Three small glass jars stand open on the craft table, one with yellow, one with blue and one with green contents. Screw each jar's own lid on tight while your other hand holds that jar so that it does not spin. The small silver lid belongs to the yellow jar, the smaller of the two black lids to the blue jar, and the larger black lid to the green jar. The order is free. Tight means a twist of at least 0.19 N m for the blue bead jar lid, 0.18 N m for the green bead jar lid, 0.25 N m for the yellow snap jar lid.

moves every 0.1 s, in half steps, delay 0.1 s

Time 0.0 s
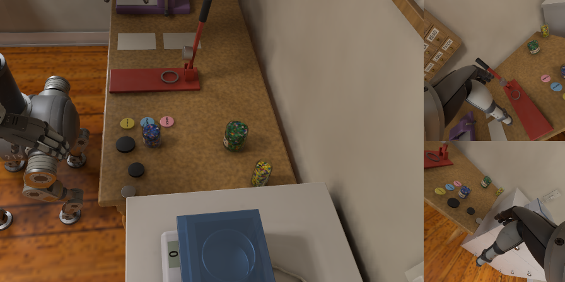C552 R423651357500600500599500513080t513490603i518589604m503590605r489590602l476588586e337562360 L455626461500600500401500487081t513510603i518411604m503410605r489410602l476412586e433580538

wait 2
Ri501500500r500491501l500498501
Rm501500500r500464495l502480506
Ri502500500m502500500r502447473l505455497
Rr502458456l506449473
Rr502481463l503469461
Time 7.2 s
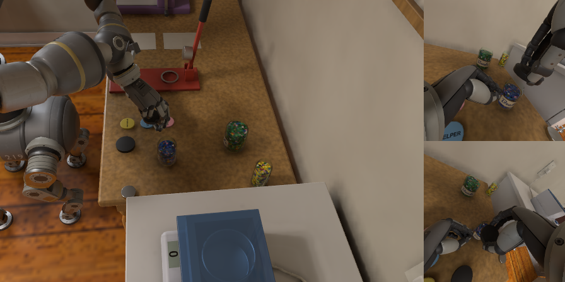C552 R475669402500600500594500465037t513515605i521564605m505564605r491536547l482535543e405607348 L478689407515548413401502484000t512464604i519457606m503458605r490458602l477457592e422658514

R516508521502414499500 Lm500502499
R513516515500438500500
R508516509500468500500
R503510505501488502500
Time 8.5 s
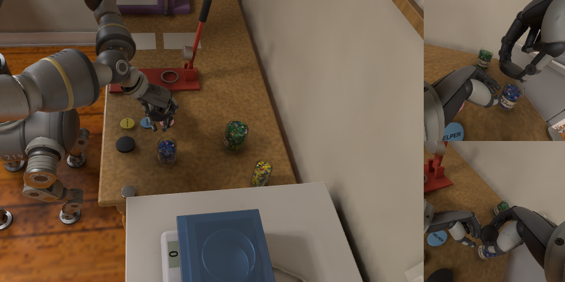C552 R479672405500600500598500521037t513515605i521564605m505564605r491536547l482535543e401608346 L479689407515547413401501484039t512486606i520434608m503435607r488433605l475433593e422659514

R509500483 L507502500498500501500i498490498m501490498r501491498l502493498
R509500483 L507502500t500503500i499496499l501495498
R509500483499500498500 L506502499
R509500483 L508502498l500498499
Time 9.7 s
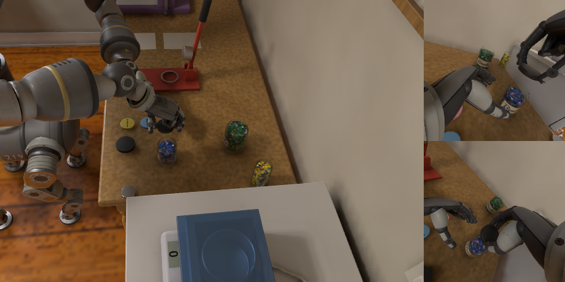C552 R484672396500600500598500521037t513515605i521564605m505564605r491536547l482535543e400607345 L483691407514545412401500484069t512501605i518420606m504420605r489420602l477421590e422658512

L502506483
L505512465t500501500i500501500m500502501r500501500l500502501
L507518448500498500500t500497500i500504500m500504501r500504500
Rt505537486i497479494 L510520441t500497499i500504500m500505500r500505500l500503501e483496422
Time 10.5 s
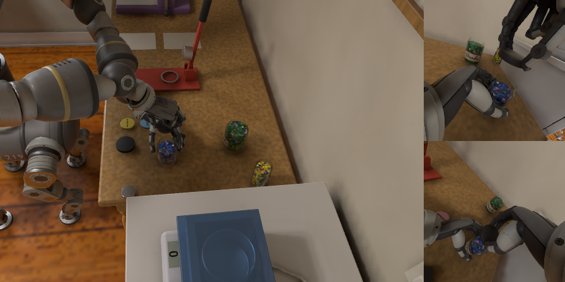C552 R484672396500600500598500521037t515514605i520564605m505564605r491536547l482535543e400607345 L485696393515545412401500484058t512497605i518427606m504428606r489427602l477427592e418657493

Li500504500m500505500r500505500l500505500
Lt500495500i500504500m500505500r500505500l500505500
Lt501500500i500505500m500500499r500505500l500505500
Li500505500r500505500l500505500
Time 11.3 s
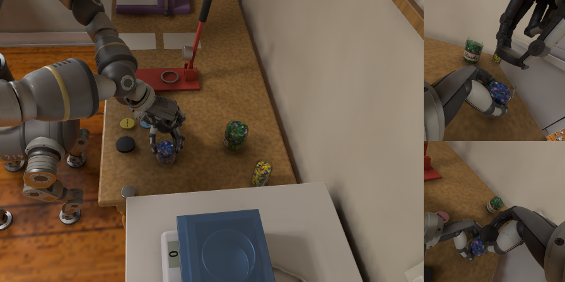C552 R484672396500600500598500521037t514514605i520564605m506564605r491536547l482535543e400607345 L485695392515545412401500484047t513492604i518433606m504433605r489434602l477436592e418657493

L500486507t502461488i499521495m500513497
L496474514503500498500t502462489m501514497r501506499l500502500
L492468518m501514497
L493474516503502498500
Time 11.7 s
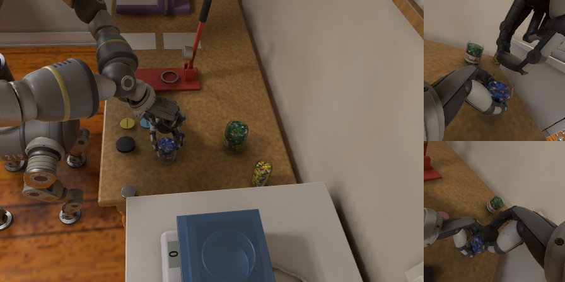C552 R484672396500600500598500521037t514514605i520563605m507564605r491536547l482535543e400607345 L484692394515547413401501483045t513491605i517433605m503433605r489435602l477437592e421656498

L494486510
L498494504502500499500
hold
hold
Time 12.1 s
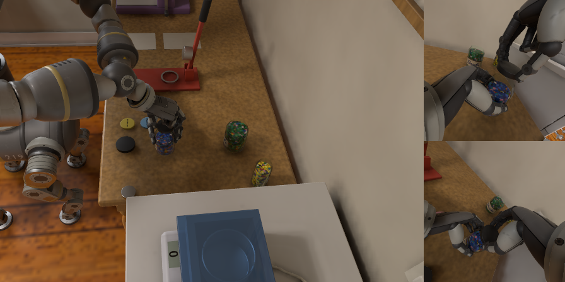C552 R484672396500600500598500521037t514514605i520563605m507564605r491536547l482535543e400607345 L483689396515548414401502484045t513491605i517433605m503433605r489435602l477438592e422656501

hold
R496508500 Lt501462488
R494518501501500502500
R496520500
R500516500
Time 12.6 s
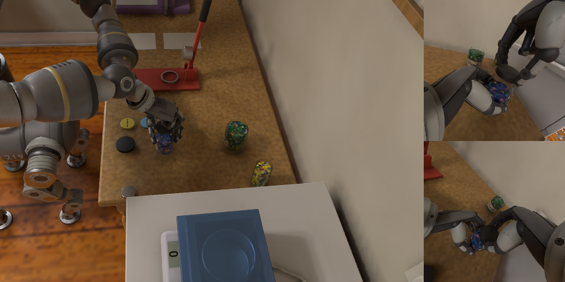C552 R483675396500600500598500521037t514514605i520563605m507564605r491536547l482535543e400608345 L483689396515548414401502484045t513491604i517434605m503433605r489435602l477438592e422656501

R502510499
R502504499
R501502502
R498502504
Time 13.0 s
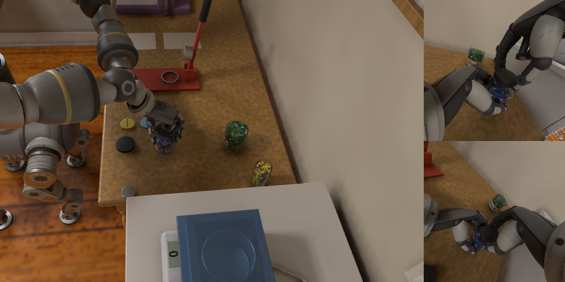C552 R483676396500600500598500521037t514514605i520563605m507564605r491536547l482535543e401608345 L484689396515548414401502484045t513491604i517433605m503433605r489435602l477438592e422656501

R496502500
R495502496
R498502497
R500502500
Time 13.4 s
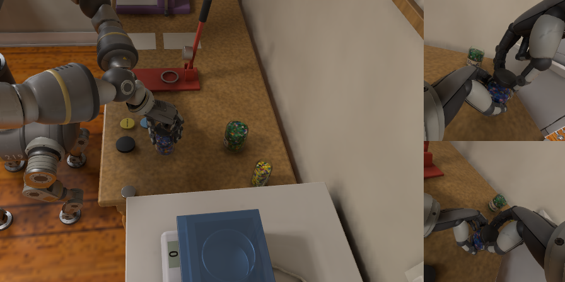C552 R483676396500600500598500521037t514514605i520563605m507564605r491536547l482535543e400608345 L483689396515548414401502484045t512491604i517434605m503433605r489435602l477438592e422656501

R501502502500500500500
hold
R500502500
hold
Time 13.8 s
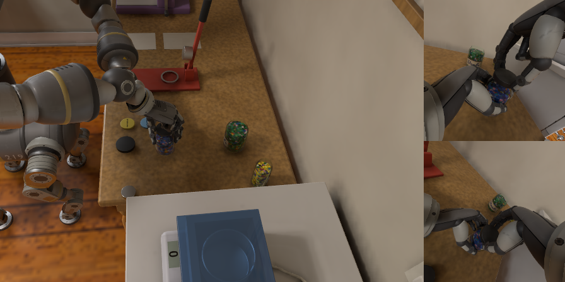C552 R483676396500600500598500521037t514514605i520563605m507564605r491536547l482535543e400608345 L483689396515548414401502484045t512491604i517434605m503433605r489434602l477438592e422656501

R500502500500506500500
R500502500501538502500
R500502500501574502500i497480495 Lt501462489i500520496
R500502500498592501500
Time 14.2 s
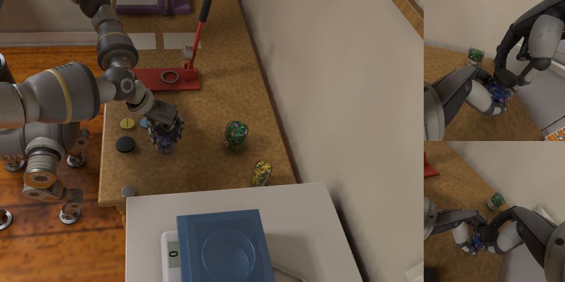C552 R483676396499600501600501503037t513514605i520563605m507564605r491536547l482535543e403608346 L483689396515548414401502484045t512491604i517434605m503433605r489434602l477438592e422655501

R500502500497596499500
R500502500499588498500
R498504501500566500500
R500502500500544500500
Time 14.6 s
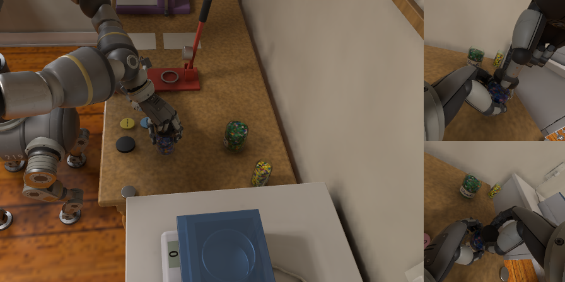C552 R483676396500600501579500439037t512514605i519563605m507564605r491536547l482535543e414609352 L484689396515548414401502484045t511491604i518434605m503433605r489434602l477438592e422655501

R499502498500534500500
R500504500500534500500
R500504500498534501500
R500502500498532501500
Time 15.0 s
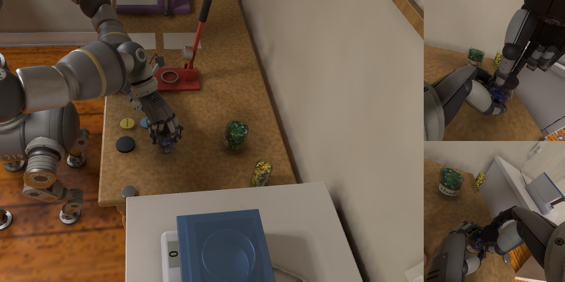C552 R483676396501600500564500423037t512514605i519563605m507564605r491536547l482535543e419610356 L484689396515548414401502484045t511491604i518434605m503433605r489434602l477438592e422655501

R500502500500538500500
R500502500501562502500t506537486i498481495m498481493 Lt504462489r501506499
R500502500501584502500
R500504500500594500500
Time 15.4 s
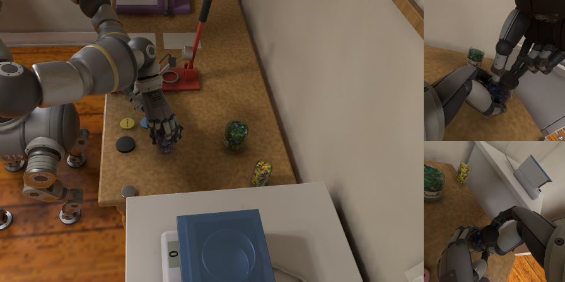C552 R483676396500600501532500405037t512514605i519563605m506564605r491536547l482535543e426611362 L483689396515548414401502484045t511491604i518434605m503433605r489434602l477438592e422655501

R498504501498596501500
R498502501498596501500
R500502500500596500500
R500502500500596500500
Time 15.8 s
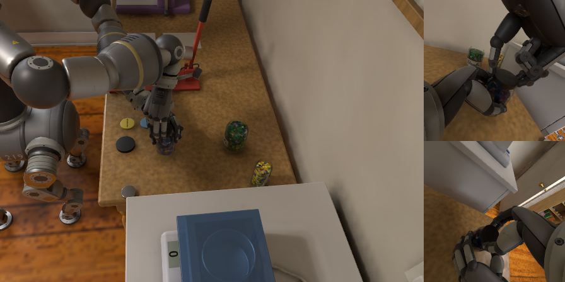C552 R483676396501600500464500407037t513514605i519563605m505564605r491536547l482535543e433615370 L483689396515548414401502484045t511491604i518434605m503433605r490434602l477438592e422656501

R498504501500596500500
R498504501500594500500
R500502500500596500500
R500502500501596502500
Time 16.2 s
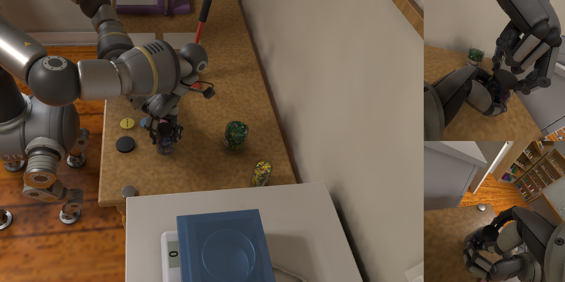C552 R483677396501600500413501451037t513514605i519563605m505564605r491536547l482535543e436619374 L483689396515548414401502484045t512491604i518434605m503433605r490434602l477438592e422656501

R500502500501596502500
R500504500500596500500
R500504500500596500500
R500502500501596502500t503537486
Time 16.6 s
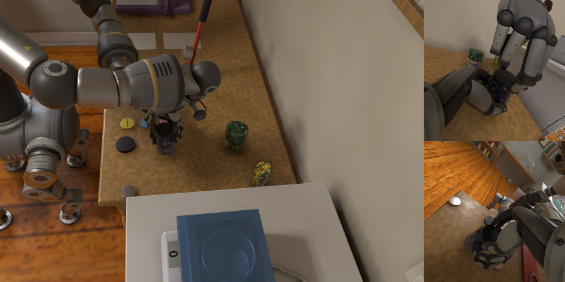C552 R483677396501600499402501519037t514514605i519564605m505564605r491536547l482535543e433621372 L484689396515548414401502484045t512491604i518434605m503433605r490434602l477438592e422655501

R500502500501596502500 Lt504462488
R500504500500596500500
R500504500500596500500
R500502500501592502500
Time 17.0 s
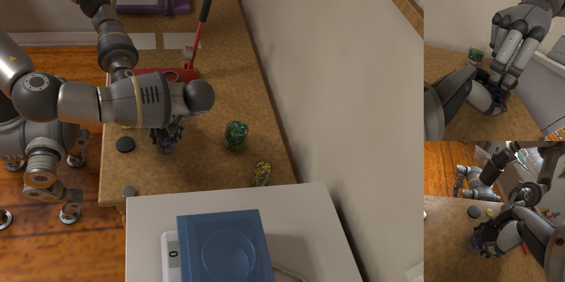C552 R483677396500600499437501577037t513514605i519564605m505564605r491536547l482535543e424622362 L484689396515548414401502484045t512491604i518434605m503433605r490434602l477438592e422655501

R500502500503580501500
R500504500502566499500
R501504502502552499500
R503502501500538500500
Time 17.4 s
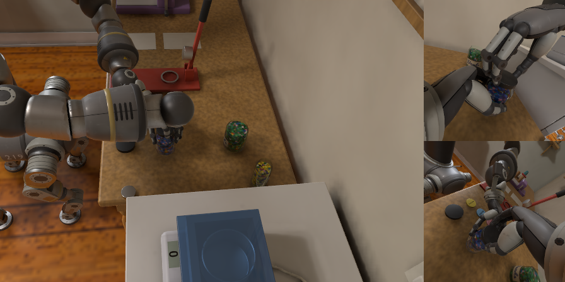C552 R483677396499600500485500599036t507515604i520563605m506565605r491536547l482535543e415621354 L484689396515548414401502484045t511490604i518433606m503432606r490433602l477438592e422655501

R503502501500520500500t512536487
R502502499
Rt514537486
Lt505463489i499522495m501516496r500506499
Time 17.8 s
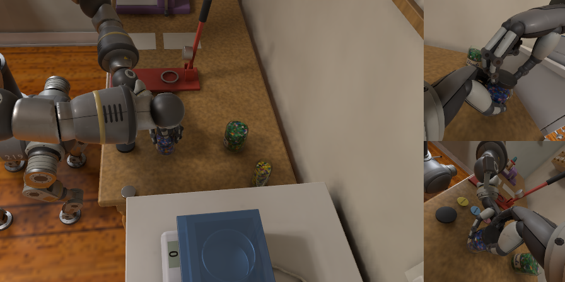C552 R483677396499600500496500600036t506515604i520562605m506565605r491536547l482535543e413621353 L484689396514548413401502485045t511490604i518433606m503432606r490433602l477438592e422655501

Rt509523495i498488498m499487497
Rt501504500i500498500m500498500 L498498501
Rt499500500i500501500m500501500
Rt500500499
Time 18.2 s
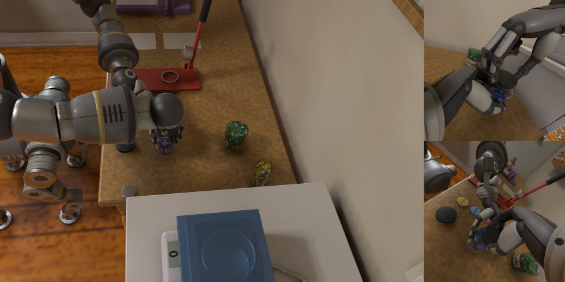C552 R483677396499600500496500600038t505513604i521563606m506566605r491536547l482535543e413621353 L484689396514548413401502485045t512490604i518433606m504432606r489433602l477438592e422655501

Rt501500500i499501500m500501500
Rt501500500
Rt501496500i499503500m500504500
Rt504492500i499508500m500508500r500499503l500498502
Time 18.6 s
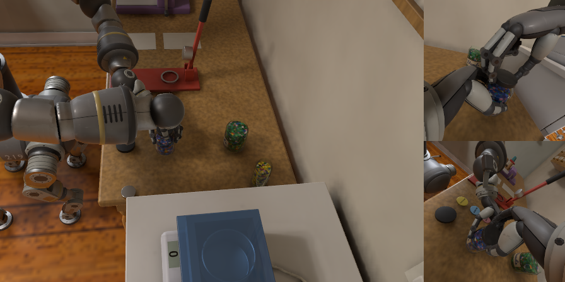C552 R483677396499600500497500600041t505512604i520565606m506567605r491536547l482535543e413621353 L483689396515548414401502484045t514490604i518433606m504432606r489434602l477438592e422655501

Rt506492501i499509500m499507500l500498505
Rt505497501m499503500r500497504l500499503
R500494500t503499501m499502500r500498503l501500502
R500480500t502499500i500502500m500502500r500498503l501500501
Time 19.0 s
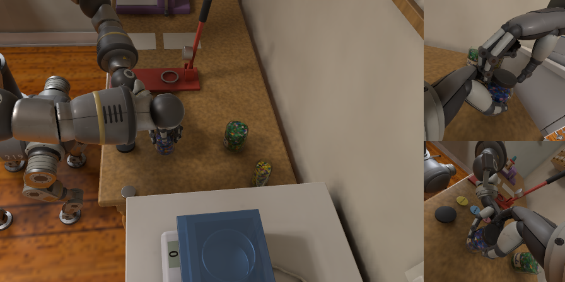C552 R483677396499600500497500600056t511505604i519574606m505574605r491534551l481533546e413621353 L483689396515548414401502484045t514490604i518433606m504433606r489434602l477438592e422656501

R494466494501506497500t501502500i501498500m500497500r500501504l501500504
R482462480501518497500i500499500m500498500r500501503l500500503 L500504500
R468472461499532498500t501514499i500494500m500493499r500501500l500500501 L500510500t501463489i499521495
R457494446500548500500t500501500i500499500m500498500r500500501l500500501 L501522497503498501500
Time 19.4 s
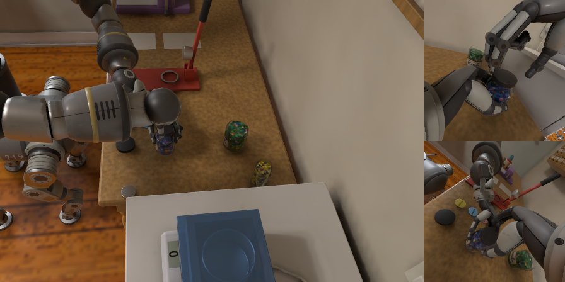C552 R480671393501600500506500600054t512507605i520574606m505573605r492534555l482533550e406617348 L483690396515548414401502484045t514490604i518433606m504433606r489434602l477438592e421656500

R454514436500562500500t500498500i500499500 L501528497504498502500
R455526434500568500500r500500501 L501524497e496500489
R459534436500568500500 L500514500t500476496i499513498m500509498r500503500
R462542439500566500500 L501506502t500496500i500502500m500502500r500501500
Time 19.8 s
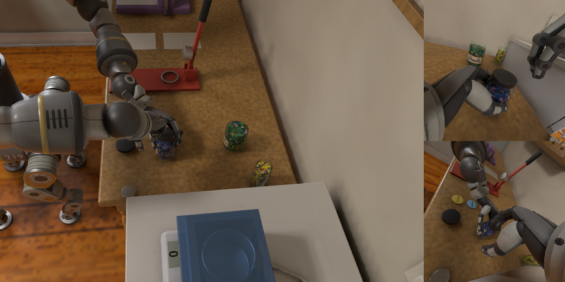C552 R471674380501600499550500587051t512508605i520572606m505571605r492534556l482533550e387609341 L484695396516549414401502483045t514490604i518433605m504433605r489434602l477438592e420657498

R465550439500560500500 Lt501500500i500499500m500499500r500499500l500499500
R470556444502544499500 L500498507t501500500
R477560451500526500500 L498492520i500499500m500499500r500498500l500498500
R483558463 L494482542t500500499i500499500m500499500r500498500l500498500
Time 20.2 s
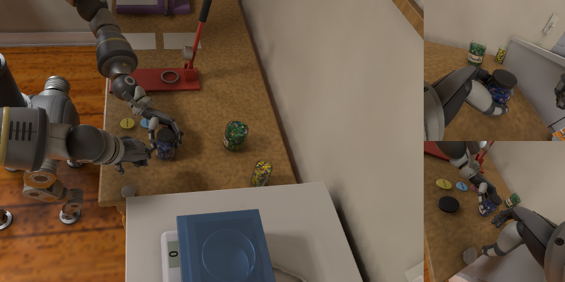C552 R464685367500600500578500562051t512508605i520572606m505571605r492534556l482533550e379606340 L483695397515549414401502483049t514493605i518431606m504431606r489433602l477437592e421657500

R490550478500504500500 L492474558t500503499i500496500m500496500r500496500l500495500e518498575
R494532490 L490472563t499507500i500493500m500493500r500493500l500490500e518494580
R498516497 L491476552500500500500i500491500m500491500r500490500l500488499e511494563
L495488528t499506501i500491500m500491500r500491500l500490498e506498534
